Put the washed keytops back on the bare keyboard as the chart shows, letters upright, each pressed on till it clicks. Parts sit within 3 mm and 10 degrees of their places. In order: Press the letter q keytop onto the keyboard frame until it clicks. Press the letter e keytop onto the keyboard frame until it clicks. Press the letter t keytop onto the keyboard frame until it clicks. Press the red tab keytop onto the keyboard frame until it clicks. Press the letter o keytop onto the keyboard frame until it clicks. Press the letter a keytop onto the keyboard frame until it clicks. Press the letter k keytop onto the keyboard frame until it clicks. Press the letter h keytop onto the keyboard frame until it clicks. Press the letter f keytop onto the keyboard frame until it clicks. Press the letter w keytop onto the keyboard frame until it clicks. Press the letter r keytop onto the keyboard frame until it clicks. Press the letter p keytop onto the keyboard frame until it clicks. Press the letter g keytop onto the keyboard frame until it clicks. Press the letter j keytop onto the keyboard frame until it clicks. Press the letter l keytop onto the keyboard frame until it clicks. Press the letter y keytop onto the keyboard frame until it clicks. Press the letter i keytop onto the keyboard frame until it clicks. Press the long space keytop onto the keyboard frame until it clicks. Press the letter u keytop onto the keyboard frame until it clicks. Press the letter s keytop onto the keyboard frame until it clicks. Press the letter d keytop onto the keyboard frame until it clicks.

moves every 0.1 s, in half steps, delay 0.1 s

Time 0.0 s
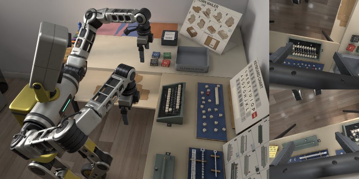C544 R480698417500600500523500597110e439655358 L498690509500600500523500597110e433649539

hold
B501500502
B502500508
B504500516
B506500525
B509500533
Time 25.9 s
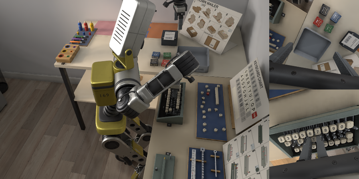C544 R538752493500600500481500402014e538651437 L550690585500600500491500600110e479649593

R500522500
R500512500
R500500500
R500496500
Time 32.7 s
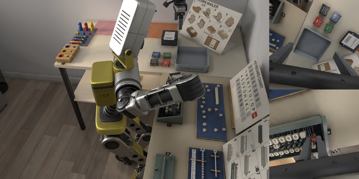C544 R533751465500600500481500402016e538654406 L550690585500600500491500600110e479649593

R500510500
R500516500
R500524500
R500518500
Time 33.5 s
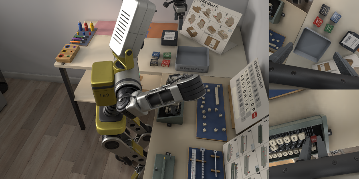C544 R533753465500600500481500402016e539655407 L550690585500600500491500600110e479650593

hold
hold
R500496500500498500510
R500496500500498500504
R500496500500500500500
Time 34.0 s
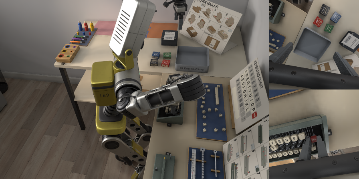C544 R533753465500600500482500402024e539655407 L550690585500600500491500600110e479649593

hold
R500492500
R499480498
R507474493500506500500
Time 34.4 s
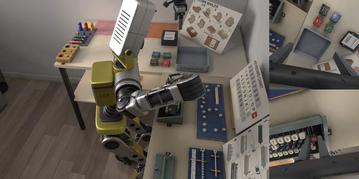C544 R533752465500600500482500402020e538655406 L550690585500600500491500600110e479649593

R525480483500516500500
R551490468500530500500e485500462
R577496454500546500500e490520445
R594504442500558500500e501554425
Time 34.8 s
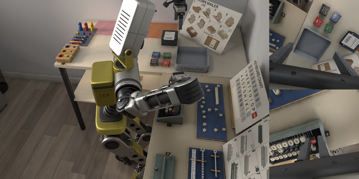C544 R536748462500600500474500404020e536654400 L550690585500600500491500600110e479649593

R607520434500564500500e508582422
R606542432500564500500e510582443
R593564441500558500500e512578463
R571562455499544498500
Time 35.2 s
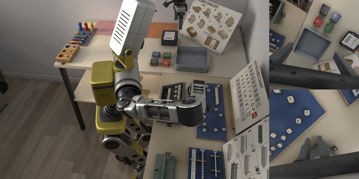C544 R560752448500600500432500427020e536668386 L550690585500600500491500600110e479649593

R548538471499530498500
R528514484499516498500
hold
hold
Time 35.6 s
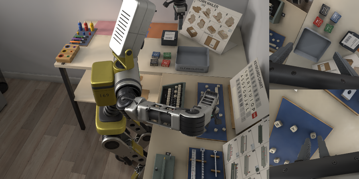C544 R571760441500600500416500446020e538676384 L550690585500600500491500600110e479649593

hold
hold
R501514502e503516498
R501524502500498500500e506530494
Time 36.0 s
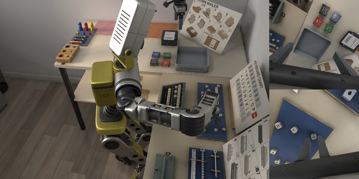C544 R571760441500600500416500446020e538676384 L550690585500600500491500600110e479649593

R500522500500498500500e504524495
R500508500500498500480e502508499
R500502500500500500500
hold
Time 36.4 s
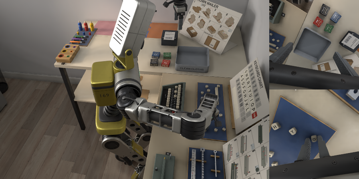C544 R571764441500600500417500445015e539680383 L550690585500600500491500600110e479649593

hold
R500498500
R500484500
R497470502500498500500
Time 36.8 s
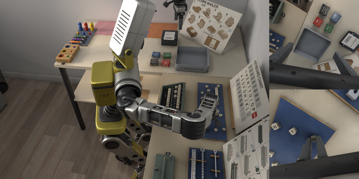C544 R571764441500600500417500445014e539680383 L550690585500600500491500600110e479649593

R486468512500492500500
R473472525500482500500
R454456543500472500500
R439436557500462500500
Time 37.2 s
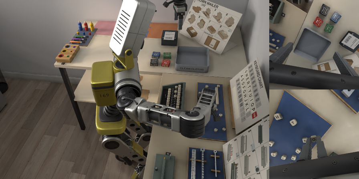C544 R567757444500600500422500438014e538677383 L550690585500600500491500600110e479649593

R427438568500454500500
R422456574500450500500
R418478576499448503500
R420494575499448503500e525480567
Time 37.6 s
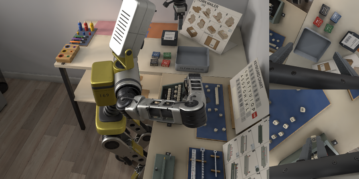C544 R552746459501600500447500415014e539670389 L550690585500600500491500600110e479649593

R427500568501454502500
R438502555502462499500
R458506538501474502500
R475512524501484502500
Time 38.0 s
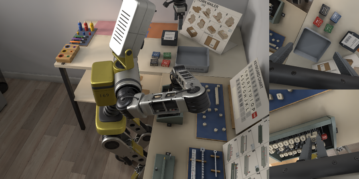C544 R537746472501600500477500403014e544667403 L550690585500600500491500600110e479649593

R489522512
R496528505
R500520500
hold
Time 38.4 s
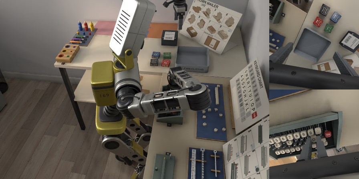C544 R535750475500600500481500402014e547669408 L550690585500600500491500600110e479649593

hold
R500500500500498500500
hold
hold
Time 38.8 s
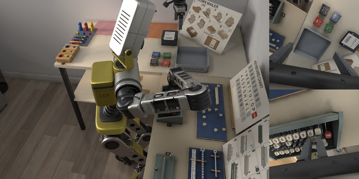C544 R535751474500600500482500402014e547670408 L550690585500600500491500600110e479649593

R498504501
R497508499
R497510499
R500512500
